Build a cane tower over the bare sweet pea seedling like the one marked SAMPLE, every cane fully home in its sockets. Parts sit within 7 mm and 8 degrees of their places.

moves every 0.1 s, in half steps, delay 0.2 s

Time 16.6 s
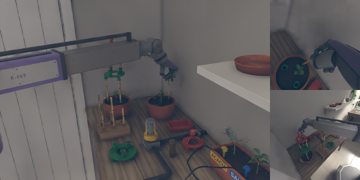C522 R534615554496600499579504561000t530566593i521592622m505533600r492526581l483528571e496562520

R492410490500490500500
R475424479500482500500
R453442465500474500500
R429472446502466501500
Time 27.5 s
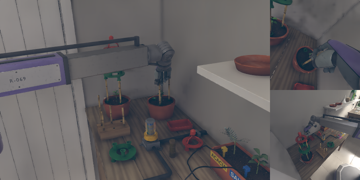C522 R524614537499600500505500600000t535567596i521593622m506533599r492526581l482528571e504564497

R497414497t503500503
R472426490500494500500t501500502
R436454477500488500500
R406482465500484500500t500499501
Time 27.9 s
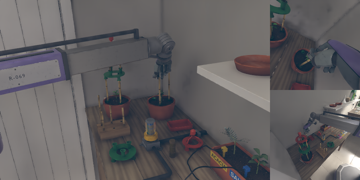C522 R523602537499600500504500600000t542566601i521593622m506533599r492526581l482528571e504552497

R392498461500484500500t500499501
R388504460500484500500
R387506460500484500500
R387506460499484502500
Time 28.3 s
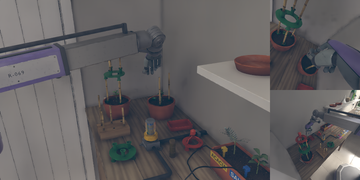C522 R504599530500600500493500600000t543565602i521593622m506533599r492526581l482528571e488550490

R387506460499484502500
R387506460499484502500
R387506460500484500500
R387506460500484500500
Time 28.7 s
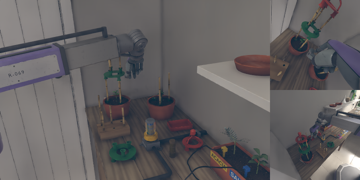C522 R486600524500600500484500599000t543565602i521593622m506533599r492526581l482528571e470552483

R387506460500484500500
R394506462499486502500
R406506465499488502500
R432504474499490502500
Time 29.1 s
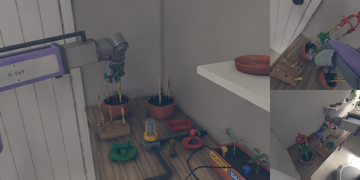C522 R465602516501600500474500597000t543565602i521593622m506533599r492526581l482528571e452553476

R464502486
hold
hold
hold
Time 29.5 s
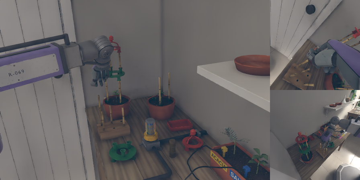C522 R454602512500600500469500595000t543565602i521593622m506533599r492526581l482528571e445554473

hold
hold
R501500498
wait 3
R502526501500502500500
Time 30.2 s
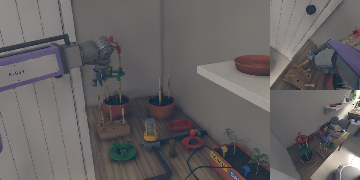C522 R454603512500600500469500595000t543565602i521593622m506533599r492526581l482528571e445554473

R502556501
R502578501
R501578498
R497568497
R495556497
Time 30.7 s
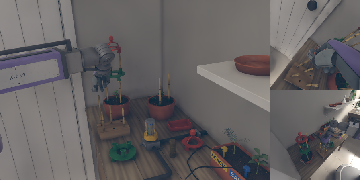C522 R454613513500600500470500595000t543565602i521593622m506533599r492526581l482528571e445564474

R495534497
hold
hold
hold
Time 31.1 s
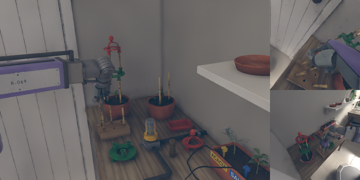C522 R453623512500600500470500595000t543565602i521593622m506533599r492526581l482528571e445570473

Rt486507496
Rt485507496
Rt487506496
Rt494503497
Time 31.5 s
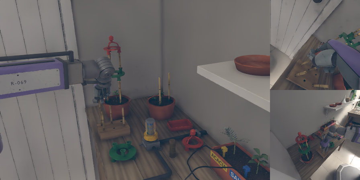C522 R453623512500600500470500595000t532570600i521593622m506533599r492526581l482528571e445570473

Rt497501499
Rt496501496
Rt495497499m499500501
Rt496493501
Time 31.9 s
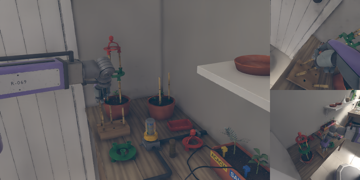C522 R453623512500600500470500595000t526572597i521593622m506533599r492526581l482528571e445570473

Rt496491502m499501501
Rt496493501
Rt497497497
hold
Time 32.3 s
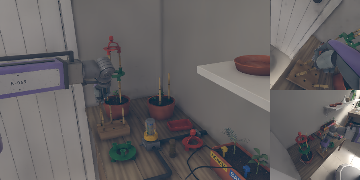C522 R453623512500600500470500595000t525564597i521593622m505534600r492526581l482528571e445570473

hold
R500470500t499500500
R500438500
R500410500500504500500
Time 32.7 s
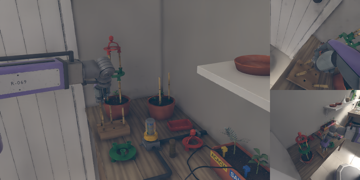C522 R453620512500600500470500595000t525564596i521593622m505534599r492526581l482528571e445569473

R501400498500508500500
R504390501500512500500
R512386503500516500500
R536396514500518500500
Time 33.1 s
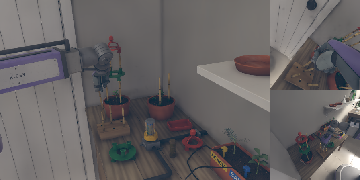C522 R454604512500600500474500597000t525563597i521593622m505534599r492526581l482528571e444555473

R562414523502520501500
R588446534502520501500
R603474540500520500500
R609498543500518500500
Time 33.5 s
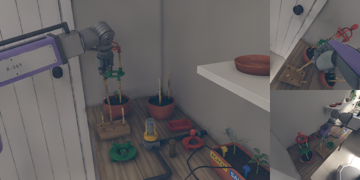C522 R466587517500600500487500599000t525563597i521593622m505534599r492526581l482528571e450541476

R609508548501518498500
R606512555501518498500
R602512562501518498500
R596512569501516498500
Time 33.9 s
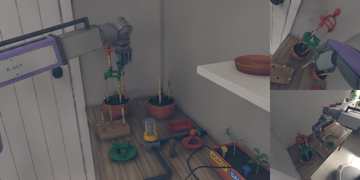C522 R484588526500600500497500600000t525563597i521593622m505534599r492526581l482528571e467541485

R593512572501516498500
R587512579502516499500
R583512584502516499500
R580512587501516498500
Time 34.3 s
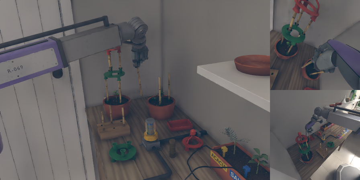C522 R503590541499600500509500600000t525563597i521593622m505534599r492526581l482528571e482543498

R576514586501516498500
R560526570501516498500
R541540548502514499500
R520534526
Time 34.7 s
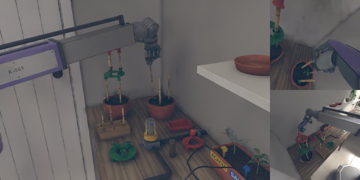C522 R515593555499600499518501598000t525563597i521593622m505534599r492526581l482528571e494545513

hold
R500500500501502498500
R499498498
hold
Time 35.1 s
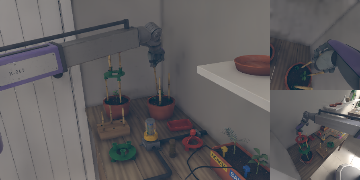C522 R518598558500600500522500598000t525563597i521593622m505534599r492526581l482528571e495549516

hold
R497508495497500510500
R495518495497500520500
R497528495496500522500
R499532498
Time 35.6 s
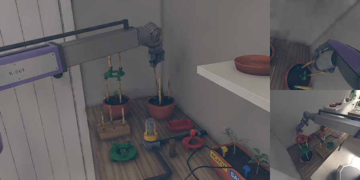C522 R517599558497600499522501598000t525563597i521593622m505534599r492526581l482528571e497550516

R497538497
R497546497
R499556498
R501558498
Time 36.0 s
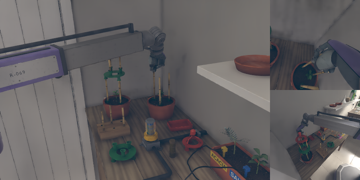C522 R517605558489599498522504597000t525563597i521593622m505534599r492526581l482528571e499556516

R501538498
R499516498500500500500
hold
hold
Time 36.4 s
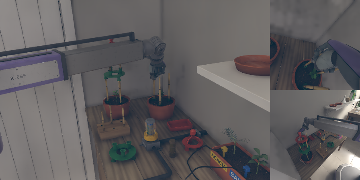C522 R517615558489599498522504597000t525564596i521593622m505534599r492526581l482528571e499563516

hold
Rt502501499
hold
Rt502501500
Rt501500501m500499500
Rt501500501m500499499
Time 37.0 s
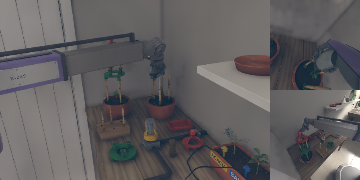C522 R517615558489599498522505597000t527565595i521593622m505534600r492526581l482528571e499564516

hold
Rt501500500
Rt501501499
hold
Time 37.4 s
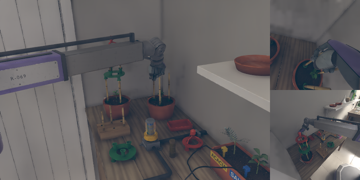C522 R517615558489599498522505597000t528565596i521593622m505533599r492526581l482528571e499563516

Rt501501499m500500501
hold
Rt501500500
Rt501500500
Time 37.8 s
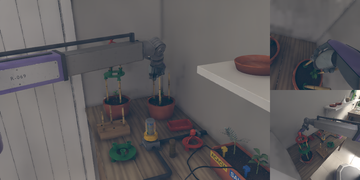C522 R517615558489599498522505597000t529566595i521593622m505533599r492526581l482528571e499563516

R500480500t509500499
R502448499
R502420499
R501410496t503500499
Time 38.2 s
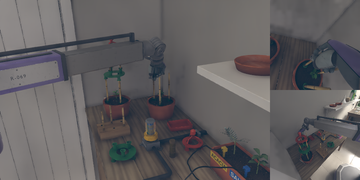C522 R517613558489599498522505598000t534565594i521593622m505533600r492526581l482528571e499560516

R499428498
R501458498
hold
hold
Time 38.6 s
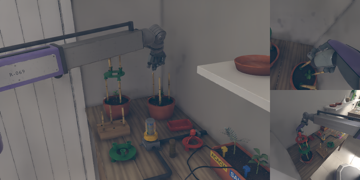C522 R517599558489599498522504597000t539566593i521593622m505533600r492526581l482528571e500549516

R499498498
hold
hold
hold
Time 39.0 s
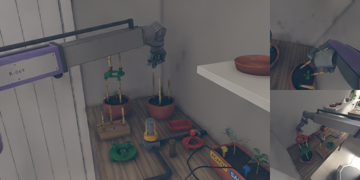C522 R517598558489599498522505597000t539566593i521593622m505533600r492526581l482528571e500549516

R497498497
hold
hold
hold
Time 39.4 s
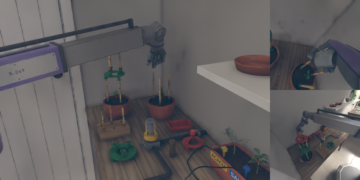C522 R517598558489599498522505597000t539566593i521593622m505533600r492526581l482528571e499549516

hold
Rt501495507i500501500m500503503r500500499
Rt497475522i501505499m500518515
Rt487448530i502509498m501543523r500501500l500501500
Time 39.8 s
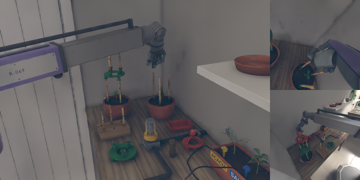C522 R517598558489599498522505597000t539565593i521593622m505533600r492526581l482528571e499549516

Rt482437522i502510497m501558520r500504498l500502498
Rt479446509m501550510r500503499l500504500
Rt487467500i501503499m501535501r500504500
Rt491485498m501517498r500502499
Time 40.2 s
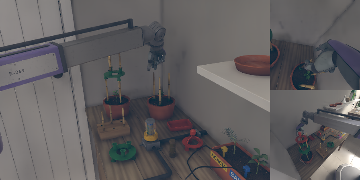C522 R517598558489599498522505597075t524505624i523603619m506588625r492529579l482530570e499549516

hold
R499492496t498500499i500499500m500501499
R493472480t499505500i500496502m500496500
R484456459501502498500m500495500
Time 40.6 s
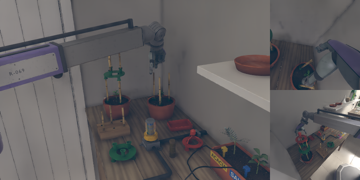C522 R517598557489599498522505598093t515491622i524603619m507605623r492531579l482532571e499549516

R471476428501506496500t500504500
R461512405501506496500t500499500i500501500m499500500
R459540390499506498500t500510501i500497501m500495501r500500498l500500499
R459546390499506498500t500501500i500499500m500499500r500500499l500501500
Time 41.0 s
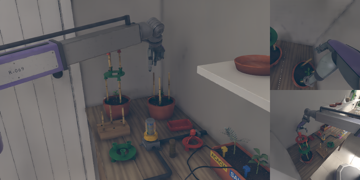C522 R514594549491600498524504597089t515496622i524600620m506600623r492531579l482532571e493546505

R459546390499506496500t500508501i500496501m500496500r500500498l500500499
R456546391t500496499i501500500m500501499r499500500l500500501
R456546391501504498500i500501500
R456546391501504498500m500502500
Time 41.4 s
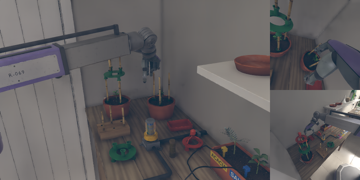C522 R506602529493600499528503596082t515500623i524597621m506598623r492531578l482532570e483554487

R456546391499506498500
R459548390499504496500
R459548390499504496500
R458548392499504498500
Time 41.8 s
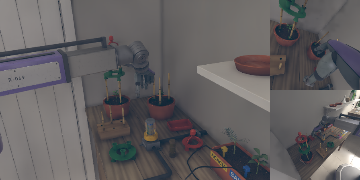C522 R498611508495600500531502595088t515496622i524599621m506599623r491531578l481532571e472562468

R458546392499506498500
R458546392499506498500
R457548389499506498500
R458546394499504498500
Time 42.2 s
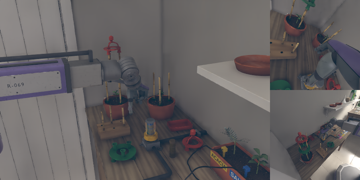C522 R490622486498600500534501594088t515496622i524599621m506599623r491531578l481532571e462569450

R463542405499504498500
R470534420499504498500
R480522449
hold
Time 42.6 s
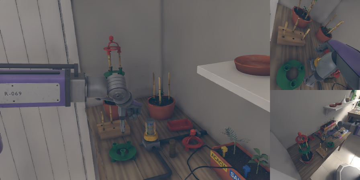C522 R483630467500600500537500593088t515496622i524599621m506599623r491531578l481532571e452576435

hold
R500498500
hold
hold
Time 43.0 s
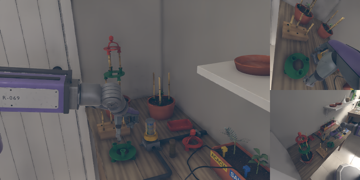C522 R482631465500600500537500593088t515496622i524599621m506599623r491531578l481532571e451577433

hold
R500500500
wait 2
R501530502
R501562504502500499500
R501582504
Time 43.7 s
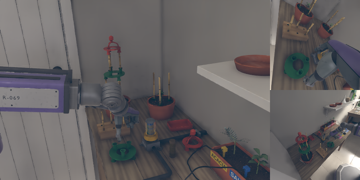C522 R482632465500600500537501593088t515496622i524599621m506599623r491531578l481532571e451578433

R499576502
R500562500
R500546500
R500526500
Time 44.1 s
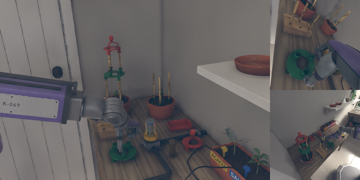C522 R482647465500600501537499593088t515496622i524599621m506599623r491531578l481532571e452590434

hold
hold
hold
Rt500502500i500498500m500499500
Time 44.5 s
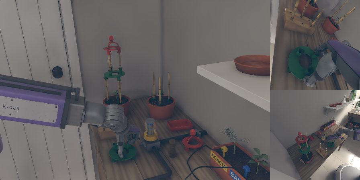C522 R482650465500600501537499593087t515496622i524598621m506599623r491531578l481532571e452592434

Rt500505500i500495501m500495500
Rt500505500i500497501
Rt500505500i500500501m500495500
Rt500505500i500498501m500495500
Ri500497501m500495500
Rt500504500i500496501m500495500
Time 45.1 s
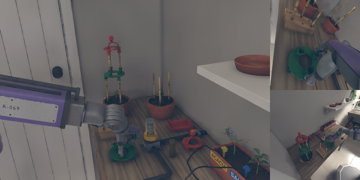C522 R482650465500600501537499593077t515502622i524596621m506593623r491531578l481532571e452592434

Rt500499500i501500500m500495500
Rm500495500
Ri500501500m500495500
Rm500495500
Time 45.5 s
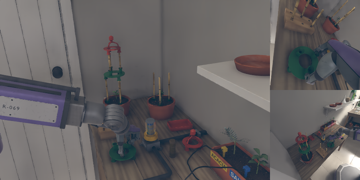C522 R482650465500600501537499593073t515503622i524594622m506587623r491531578l481532571e452592434

Rm500495500
Rm500495500
Rt500502500i500499500m500499499
Rt500509500i499496501m500498499r501499497l501500498
Rt500515500i499493501m500495499r501499496l502499496
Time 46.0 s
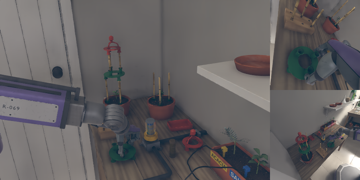C522 R482650465500600501537499593071t515502622i524595622m506582623r491531578l481532571e452592434

R501494498t500516499i499492501m500493499
R501464498i499491501m500491499r500499496l502500496
R500428500t501517499i499490502m500490499r500499496l502500496
R498394499i499490502r500499496
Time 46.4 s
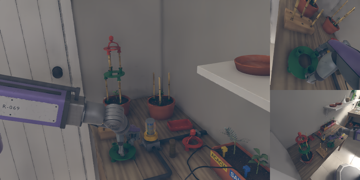C522 R483647465500600500537499593065t515506622i524592622m505580623r492530574l483531566e452591434

R499378502m501492499r500499496l501499496
R505374512t501513498i499491501m501494499r500499496l500499496
R512382524500504500500t500506499i500495500m500496499r500499496
R520408541500514500500t499489501i501506499m500502501r499502507l499502510
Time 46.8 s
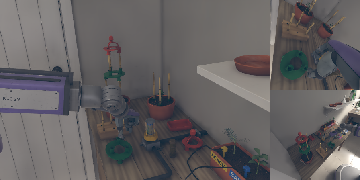C522 R483628466500600500537499593040t516522621i523583624m506572622r492529570l484530561e451574434

R518446534500516500500t499490501i501505499m500500501
Rt499495501i501502499m500499501
Ri500496500m500497501r500501502
R500500500i500494500m500497500
